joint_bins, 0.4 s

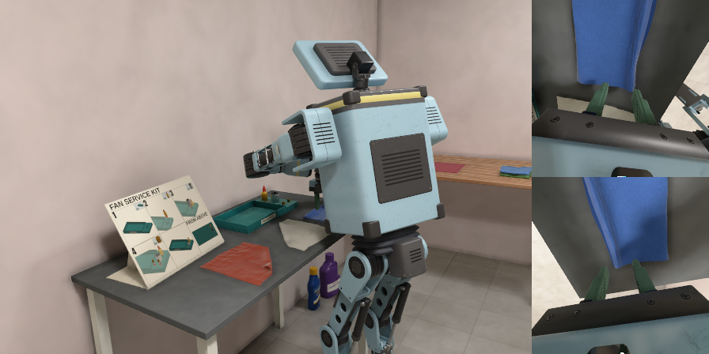R joints 73 47 -79 111 66 -87 -53, 406 -219 57, 1 -1 -100, 90 44 0, 42. L joints 82 9 -95 106 67 -88 34, 314 -32 58, 0 1 -100, -91 -42 -1, 42. Torso joints 492. Base. Camera -1102 1034 635, 85 -47 -24, -50 -87 -4

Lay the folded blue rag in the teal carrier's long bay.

140 94 131 79 134 124 112 97 138 140 133 102 140 137 91 97 128 128 128 128
